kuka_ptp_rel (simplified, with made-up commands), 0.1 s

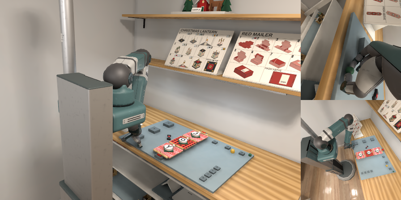R joints -31 77 129 -67 -41, 361 169 892, 36 -24 -90, 45 89 -6, 7, tips 17 29 106, 18 59 108, 7 44 74. Torso joints 905. Base. Camera -484 -718 1582, 68 66 -30, 71 -70 5

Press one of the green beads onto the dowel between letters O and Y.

GRIP(3.8)
SET_thumb({thumb_x 0.3, thumb_y 1.4, thumb_z -0.5})
